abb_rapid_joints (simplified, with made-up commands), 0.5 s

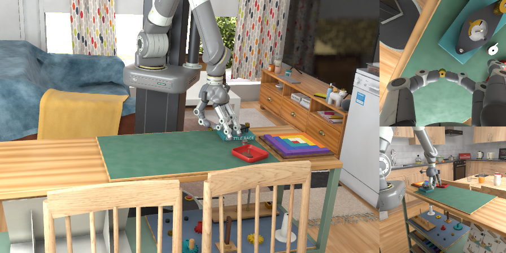R joints -50 24 1 119 -10 41 -27, 350 387 894, 1 1 -100, 39 92 1, 10, tips 0 -18 158, 30 108 170, 0 15 160, -30 109 169. Torso joints 743. Base. Camera 1933 750 1494, -90 -26 -35, -29 95 6
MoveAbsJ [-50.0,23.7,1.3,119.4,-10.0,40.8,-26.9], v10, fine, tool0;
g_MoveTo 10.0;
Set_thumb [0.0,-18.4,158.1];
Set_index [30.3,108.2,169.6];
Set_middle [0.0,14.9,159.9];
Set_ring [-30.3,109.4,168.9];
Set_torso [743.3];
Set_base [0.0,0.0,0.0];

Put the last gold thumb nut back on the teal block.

MoveAbsJ [-40.8,21.2,14.9,117.3,-19.1,47.6,-73.4], v150, fine, tool0;
g_MoveTo 0.0;
Set_thumb [0.0,-15.4,156.1];
Set_index [30.3,105.0,171.3];
Set_middle [0.0,10.9,157.8];
Set_ring [-30.3,106.3,170.5];
